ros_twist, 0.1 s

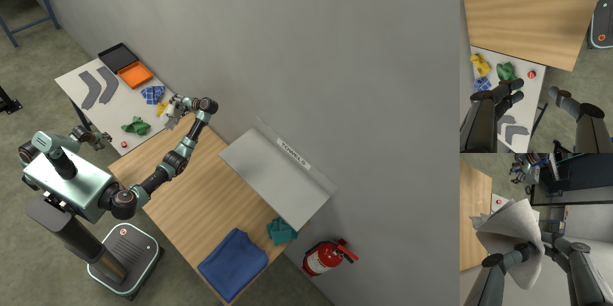R 650 -84 642, 0 86 -50, 0 50 86, 3, tips 0 -7 141, 12 12 146, -12 13 146. L 413 272 261, 42 -8 -91, -89 15 -42, 40, tips 0 29 145, 12 -28 147, -12 -28 147. Base. Camera -187 -727 1944, 48 17 -86, 48 -87 10

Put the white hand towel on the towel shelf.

right_twist: {linear: {x: 0.000, y: 0.000, z: 0.000}, angular: {x: 0.00, y: 0.00, z: 0.00}}
right_gripper: {position: 0.000}
right_thumb: {thumb_x: 0.000, thumb_y: 0.000, thumb_z: 0.000}
right_index: {index_x: 0.000, index_y: 0.000, index_z: 0.000}
right_middle: {middle_x: 0.000, middle_y: 0.000, middle_z: 0.000}
left_twist: {linear: {x: 0.000, y: 0.000, z: 0.000}, angular: {x: 0.00, y: 0.00, z: 0.00}}
left_gripper: {position: 0.040}
left_thumb: {thumb_x: 0.000, thumb_y: 0.000, thumb_z: 0.000}
left_index: {index_x: 0.000, index_y: 0.000, index_z: 0.000}
left_middle: {middle_x: 0.000, middle_y: 0.000, middle_z: 0.000}
cmd_vel: {linear: {x: 0.066, y: -0.224}, angular: {z: -0.14}}
